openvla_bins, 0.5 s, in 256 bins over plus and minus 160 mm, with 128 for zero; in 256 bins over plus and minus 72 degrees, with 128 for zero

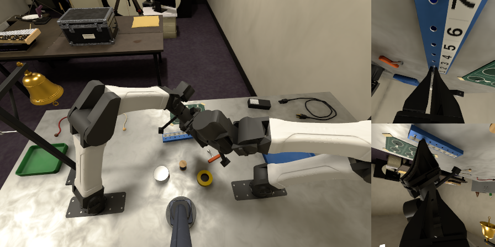R 40 31 581, -47 -25 84, -68 72 -17, 12. L 31 43 733, 63 54 56, 1 -73 68, 6. Camera 1437, 0 -60 -80

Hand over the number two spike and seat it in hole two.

128 128 129 128 129 128 39 129 127 127 128 128 128 71
